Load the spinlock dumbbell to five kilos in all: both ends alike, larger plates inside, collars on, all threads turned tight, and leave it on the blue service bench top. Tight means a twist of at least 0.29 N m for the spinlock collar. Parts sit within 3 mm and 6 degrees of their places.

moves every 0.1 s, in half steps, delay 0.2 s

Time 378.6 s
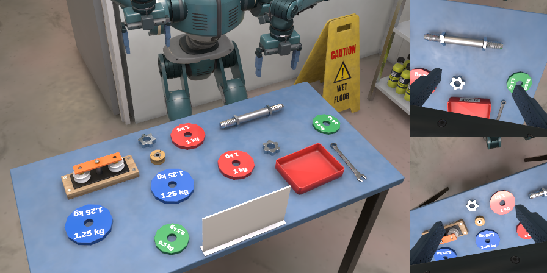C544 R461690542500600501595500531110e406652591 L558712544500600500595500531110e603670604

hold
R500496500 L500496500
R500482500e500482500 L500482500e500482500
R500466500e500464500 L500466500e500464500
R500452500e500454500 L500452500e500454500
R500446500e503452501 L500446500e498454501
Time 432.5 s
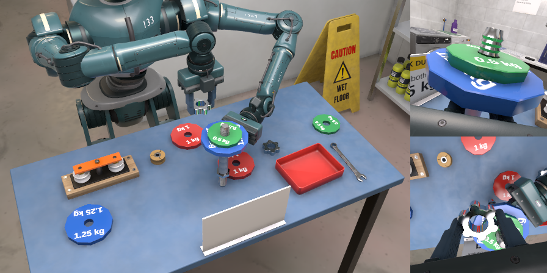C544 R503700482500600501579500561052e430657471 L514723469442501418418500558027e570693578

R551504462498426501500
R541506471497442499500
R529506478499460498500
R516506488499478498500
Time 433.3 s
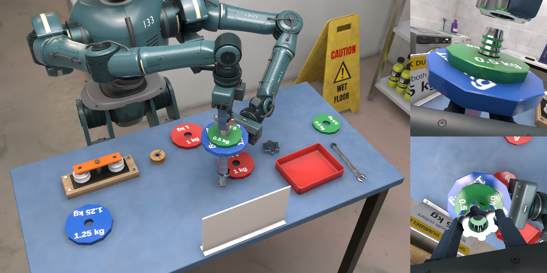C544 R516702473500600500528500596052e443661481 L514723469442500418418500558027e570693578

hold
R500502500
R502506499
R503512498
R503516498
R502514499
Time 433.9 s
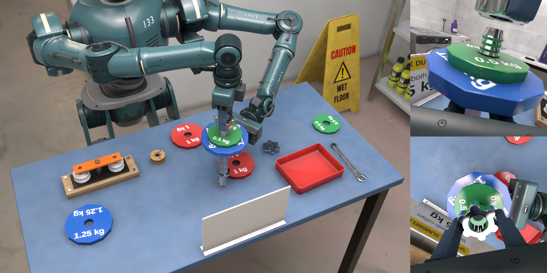C544 R517703472500600500528500596052e443662481 L514723469442500418418500558027e570693578

R500508500
hold
R500502500500506500500
R499504498500544500500
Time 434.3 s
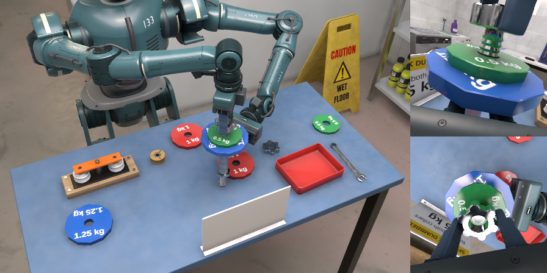C544 R517705472500600501528499596052e443663480 L514723469442500418418500558027e570693578

R500504500500588500500
R500504500499608498500
R502504499499612498500
R502504499499612498500
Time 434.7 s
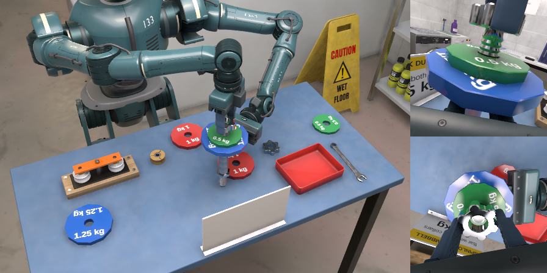C544 R517705472500600501557500582052e443663480 L514723469442500419419501558027e570693578

R503504501499612498500
R503504501501612497500
R503504501500612496500e497490499
R503504501500612496500
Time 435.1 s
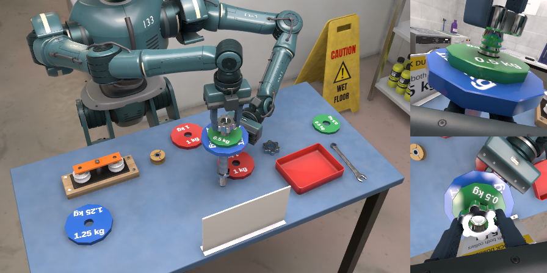C544 R517706472499600500600501504052e444662481 L514723469442500419419500558027e570693578

R504504502500612496500
R505504501498614497500
R504504500498614497500
R504504500497612495500
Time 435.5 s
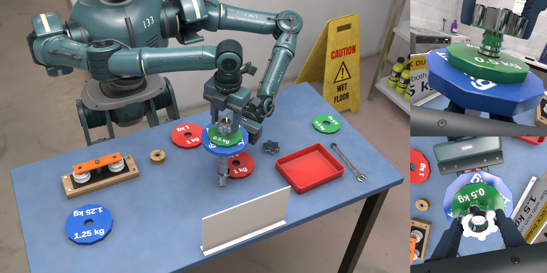C544 R516706472499600501571502430052e444660482 L514723469442500419419500558027e570693578

R504504500497612495500
R505504497497612495500
R505504497496612498500
R505504497496612498500
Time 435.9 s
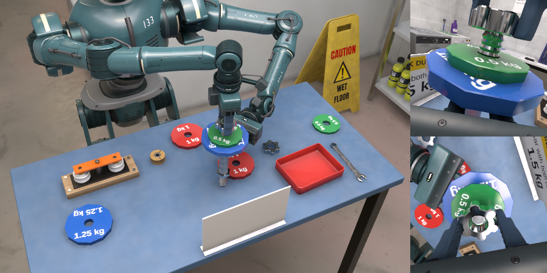C544 R516706473499600502497502400052e443659481 L514723469442500418418500558027e570693578

R503504498496614498500
R503504498496614498500
R502504496496612498500
R502504496497612499500e498486508
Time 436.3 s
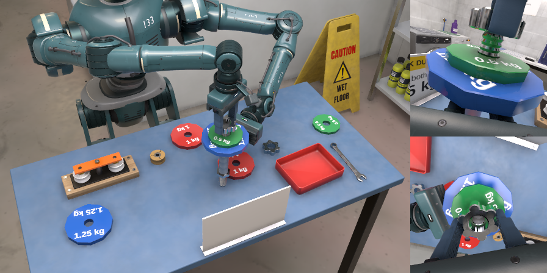C544 R517706473500600501432501427052e443658482 L514723469442500418418500558027e570693578

R502504496499614498500
R502504496498614497500
R503504498496612498500
R503504498496612498500
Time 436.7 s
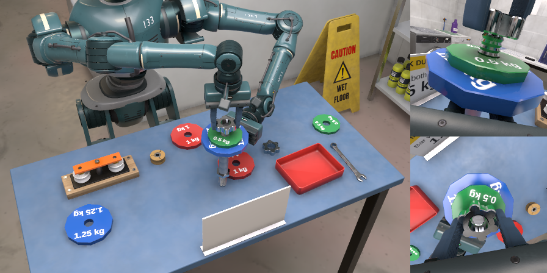C544 R517706473499600501401499511052e443655483 L514723468442501418418500558027e570693578

R502504496498612497500
R502504496498612497500
R502504496498606497500
R502504496496568498500
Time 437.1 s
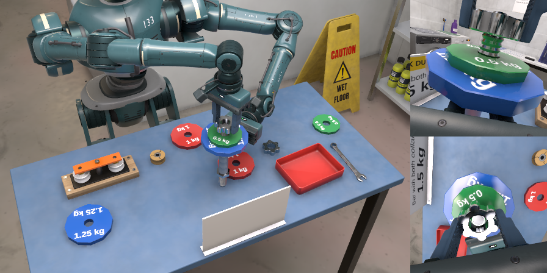C544 R517706473499600501432499573052e443654484 L514723469442501418418501558027e570693578

R502502496496526498500
hold
hold
R501504497497500499516
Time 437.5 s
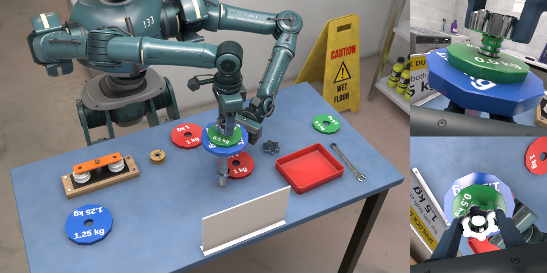C544 R517707473500600502476498597052e443653485 L514723469442501419419500558027e570693578

hold
hold
hold
R500498500499494498500
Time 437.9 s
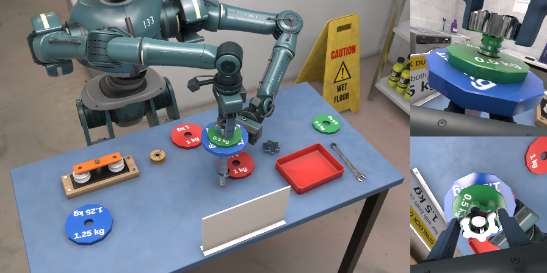C544 R517707472500600501476499597068e443653485 L514723469442501419419500558027e570693578

R500500500500456500500
R500500500500412500500
R500500500498392501500
R500498500499390503500
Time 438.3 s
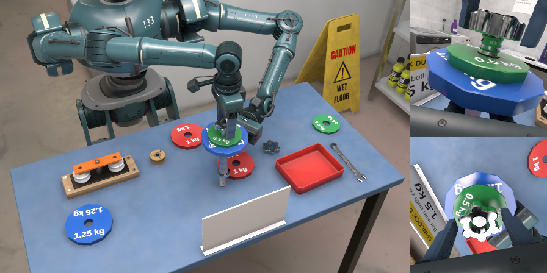C544 R517707472500600501455500589068e443654484 L514723469442501419419500558027e570693578

R500500500501390502500
R501500502501388502500
R499500498500388500500
R500500500500390500500
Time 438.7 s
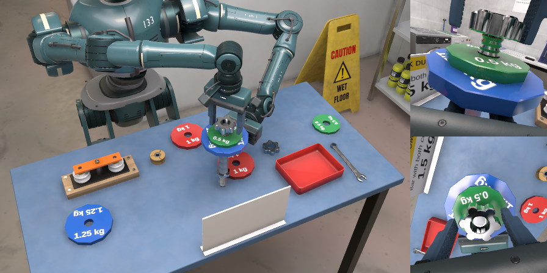C544 R517707472500600501408500538068e443656483 L514723469442500418418500558027e570693578

R500500500500390500500
R500500500498388501500
R500498500499388503500
R500498500501388502500
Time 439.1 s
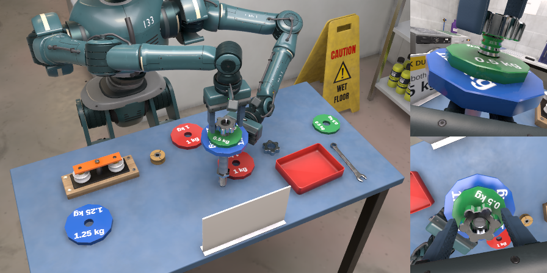C544 R517707472500600501414501449068e442658482 L514723469442501418418500558027e570693578

R500500500501390502500
R500500500500390500500
R500500500500388500500
R500500500500388500500
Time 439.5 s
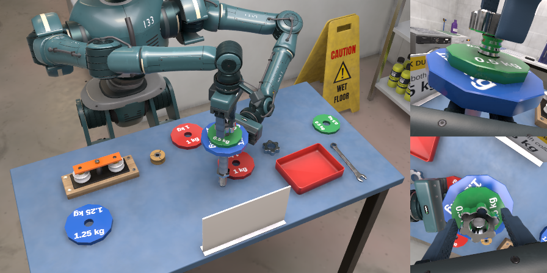C544 R517707472500600500479500402068e443660481 L514723469442501418418500558027e570693578

R500500500501390502500
R500500500499390503500
R500498500500388500500
R500498500500388500500
